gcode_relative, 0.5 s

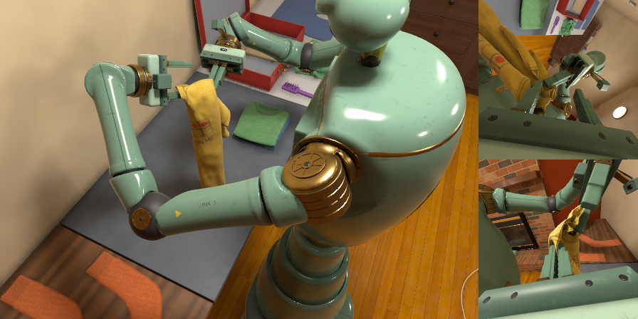R 377 -7 1253, -18 96 -20, 98 18 0, 3. L 424 35 1291, -36 -83 -43, 23 -52 82, 58. Base. Camera 0 624 1862, 27 -57 -78, -90 -44 1

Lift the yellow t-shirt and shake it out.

T1 G91 G1 X0.5 Y-1.4 Z2.1 A-5.5 B-0.7 C-1.9 S4.5
T2 G91 G1 X9.3 Y33.2 Z7.2 A0.4 B2.4 C13.7 S60.8
